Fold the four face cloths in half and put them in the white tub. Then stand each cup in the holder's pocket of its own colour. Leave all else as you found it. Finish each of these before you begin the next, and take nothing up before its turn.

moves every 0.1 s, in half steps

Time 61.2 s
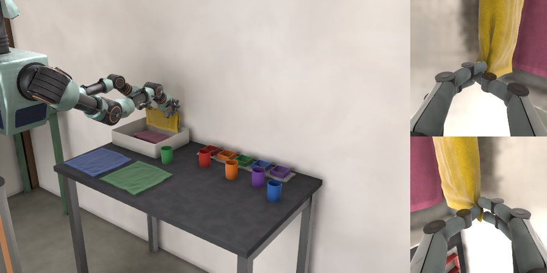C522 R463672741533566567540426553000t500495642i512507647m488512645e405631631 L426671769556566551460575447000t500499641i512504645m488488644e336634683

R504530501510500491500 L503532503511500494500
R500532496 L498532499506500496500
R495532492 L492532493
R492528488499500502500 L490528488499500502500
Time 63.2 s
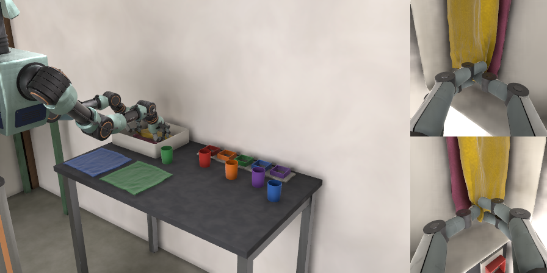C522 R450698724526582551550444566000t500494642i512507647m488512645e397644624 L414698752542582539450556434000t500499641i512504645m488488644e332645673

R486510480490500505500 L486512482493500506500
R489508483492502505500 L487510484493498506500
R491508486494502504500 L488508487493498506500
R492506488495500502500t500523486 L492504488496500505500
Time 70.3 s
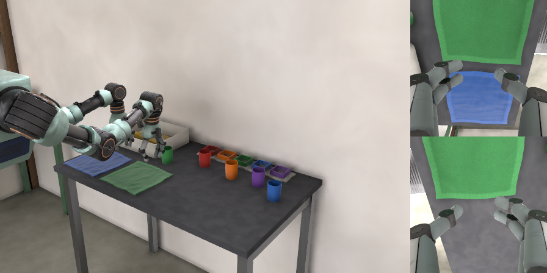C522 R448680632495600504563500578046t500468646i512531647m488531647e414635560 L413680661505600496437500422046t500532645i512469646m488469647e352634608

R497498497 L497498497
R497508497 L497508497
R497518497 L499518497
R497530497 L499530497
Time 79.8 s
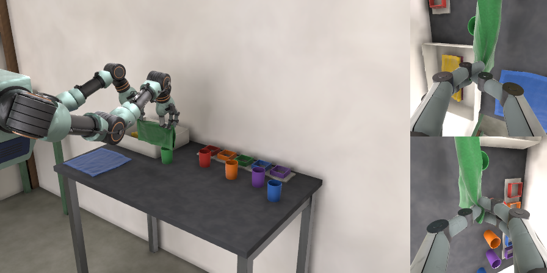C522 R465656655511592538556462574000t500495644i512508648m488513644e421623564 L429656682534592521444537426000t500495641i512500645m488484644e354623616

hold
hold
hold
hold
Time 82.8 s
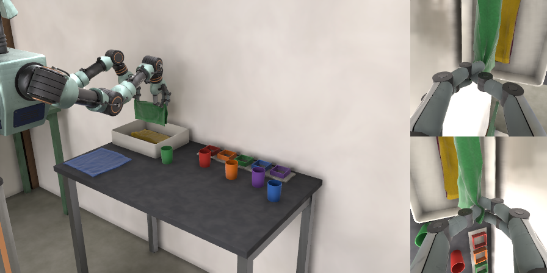C522 R451656725511592538556462574000t500495644i512508648m488513644e407623635 L415656752534592521443537426000t500495641i512500645m488484644e339623687

hold
hold
hold
hold
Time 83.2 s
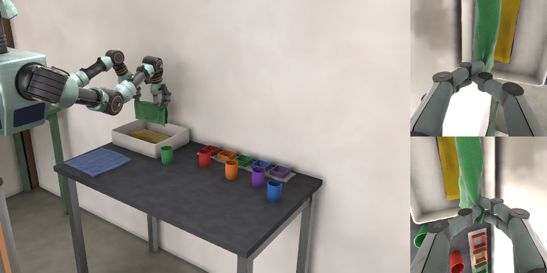C522 R450656726511592538556463574000t500495644i512508648m488513644e407623635 L415656753534592520443537426000t500495641i512500645m488484644e339623687

hold
hold
hold
hold
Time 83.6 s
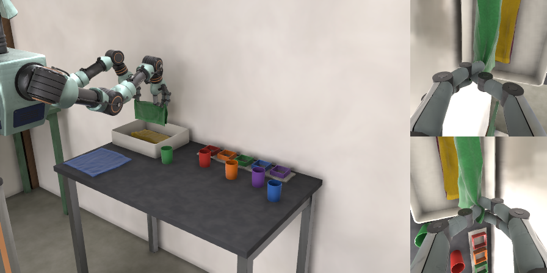C522 R450656725511592538556462574000t500495644i512508648m488513644e407623635 L415656753534592520443537426000t500495641i512500645m488484644e339623687

hold
hold
hold
hold
hold
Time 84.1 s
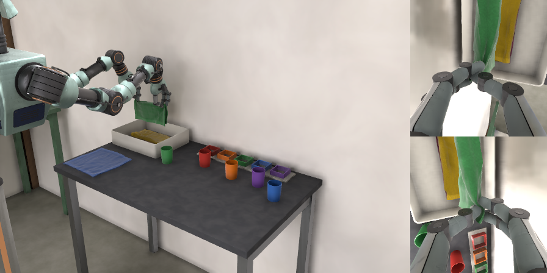C522 R450656725511592538556462574000t500495644i512508648m488513644e407623635 L415656753534592520443537426000t500495641i512500645m488484644e339623687

hold
hold
hold
R502498501503500497500 L501498503503500497500
R506498507506500496500 L505498508506500496500
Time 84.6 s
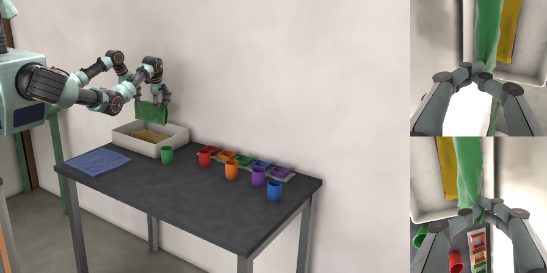C522 R451656726512591539556461573000t500495644i512508648m488513644e407623635 L415656754535591522444539427000t500495641i512500645m488484644e339623687

R510500512508500495500 L508500512508500495500
R513502516509500493500 L511502515509500493500
R514504518510500491500 L512506518512500492500
R516504519512500490500 L515506521512500490500
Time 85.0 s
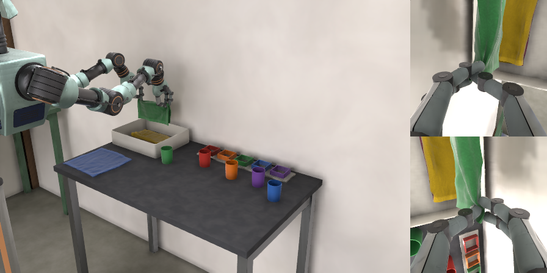C522 R454657731517587545553453570000t500496644i512508648m488513644e407623635 L418657758540587528446547430000t500495641i512500645m488484644e339623687

R516508519515500489500 L515508521514500491500t500479485
R518512520515500489500t500527482 L515510521515498489500
R516514519515500489500 L514514518516498487500
R515514517515500489500 L512514518516500487500i500521487
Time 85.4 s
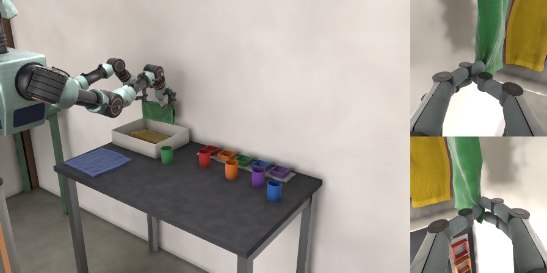C522 R458660736524581554549442565000t500496644i512508648m488513644e407625634 L422660763546580537451558435000t500494641i512500645m488484644e338625686

R511516515516500487500 L511514517517500489500
R511516515516500487500 L509518514517500489500
R510520512514500491500 L510520512515500489500
R511520511512500492500 L508520512512500490500
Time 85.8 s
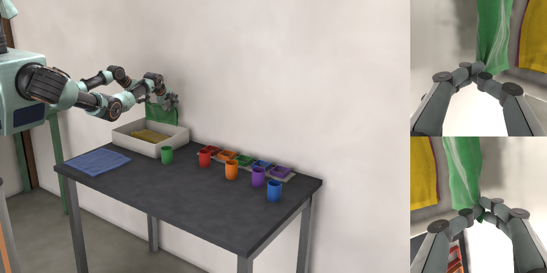C522 R461664740530572563544432558000t500496644i512508648m488514644e406628633 L425664767552572546456569442000t500494641i512500645m488484644e337629685

R509526510512500492500 L508526514512500492500
R509528510512500492500 L506528511511500494500
R506532507510500491500m500485493 L505530508509500493500
R504532506510500491500 L504532506510500491500
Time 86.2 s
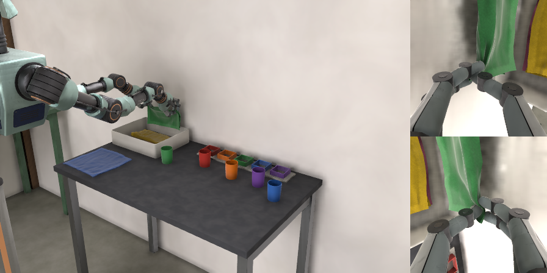C522 R463671742534565568540425553000t500496644i512508648m488514644e406629632 L427671769556565551460575447000t500494641i512500645m488484644e336630684

R501532503509500493500 L500532504509500493500
R501530498507500494500i500472484 L498532499507500494500
R497530492 L496530494503500497500
R494528489499500502500 L491530490500500500500
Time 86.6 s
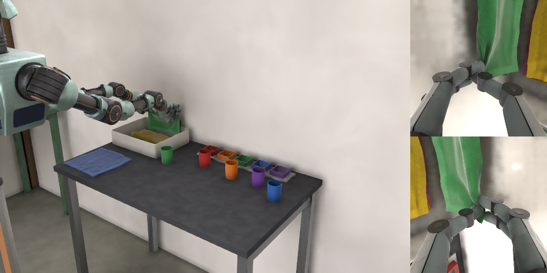C522 R463678743536562570537422550000t500496644i512508648m488514644e405631631 L428678770558562553462578450000t500494641i512500645m488484644e335632684

R489526485497500503500 L488526487497500503500
R488524482494500504500 L487524484496498505500
R485522479494500504500 L485520479493498506500
R483516476494502504500 L481518476493500506500
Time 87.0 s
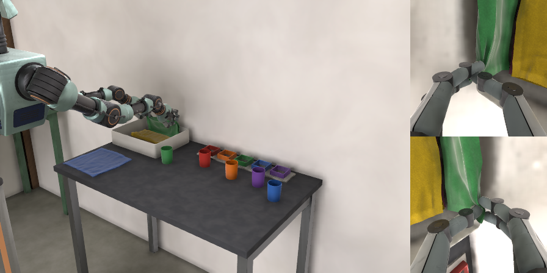C522 R461684739534566567540425553000t500496644i512508648m488514644e404633630 L425684766556566551460575447000t500494641i512500645m488484644e335634682

R481518476492502505500 L481518476493500506500
R483516476492500505500 L481518478493498508500
R483518476491500507500 L481518478493498508500
R483518476491502507500 L483518478493500508500
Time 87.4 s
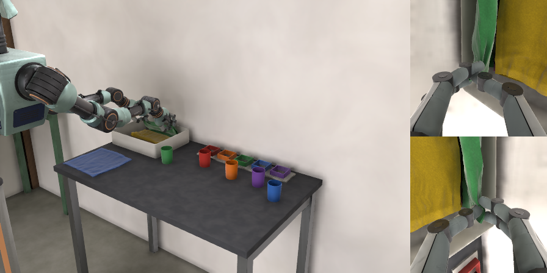C522 R457688735531571563544431557000t500496644i512508648m488514644e402637628 L421688762552571548457570443000t500494641i512500645m488484644e333638679

R483516476490502505500 L483518476493500508500
R483516476490500503500 L483516478493498506500
R481518476492500503500 L481516476493498506500
R481518476492502503500 L481516476493498506500
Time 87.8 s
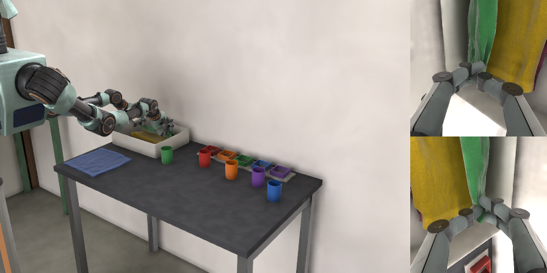C522 R454693730529576558546436561000t500496644i512508648m488514644e399640626 L418693757548576544454564439000t500494641i512500645m488484644e332641677

R483514476492502503500 L481516478495498507500
R485512479492502503500 L483514478495500507500
R485512479 L484512481496500505500
R486510480495500502500 L485510483496498505500
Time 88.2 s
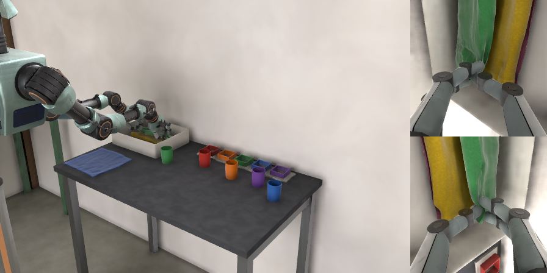C522 R451696726528579554548439563000t500496644i512508648m488514644e397643624 L415696753544579542452560436000t500494641i512500645m488484644e331644674

R488508482495500502500 L487508484496498505500
R491506486495502502500 L489504485
R492506486 L490506488499500504500
R494502489497500501500 L493504491
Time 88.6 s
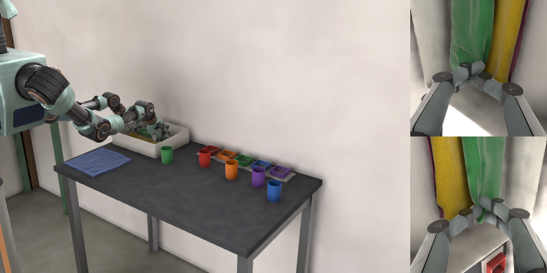C522 R449698723528581551549442565000t500496644i512508648m488514644e395645623 L413698750542581540451558435000t500494641i512500645m488484644e331646672

hold
L497498497
hold
L496498499
Rt500526483i500472485 Lt500480485i500521488
Rt500515490i500484491m500492497 Lt500492493i500509494m500509497
R499496497t500491499i500506497m500506501 L498494499t500517502i500487500m500496501
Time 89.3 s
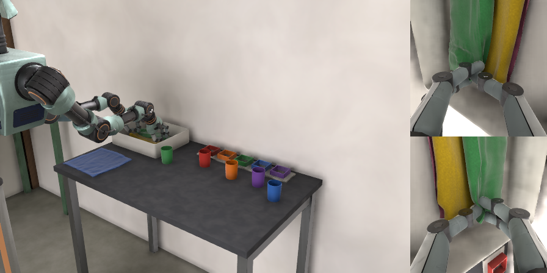C522 R449698723527582551549443565000t500496644i512508647m488514644e395645623 L413698750542581540450558435000t500495641i512500645m488484644e330646671

R499492497t500474502i500521499m500516503 L498492499t500535504i500477501m500486502
R498490499t500471502i500524499m500518502 L499490497t500535504i500471502m500484502
R496490499i500519500m500513501 L500490496t500528503i500476502
R496488499t500492500i500508500m500505500 L499488497t500511501
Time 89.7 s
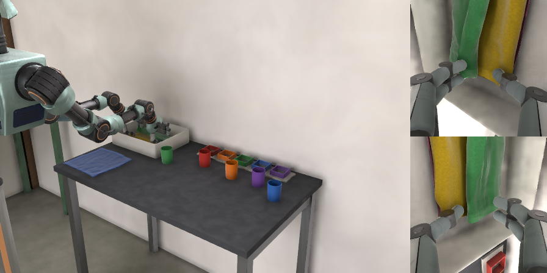C522 R449697723527582551549443565046t500468645i512531646m488531646e395645623 L413697750542581540450558435043t500531645i512473646m488470646e330646671

R499488497 L499486497m500499500
R499486497 L499486497
R499482497 L499484497t500499500
R498482499 L499482497
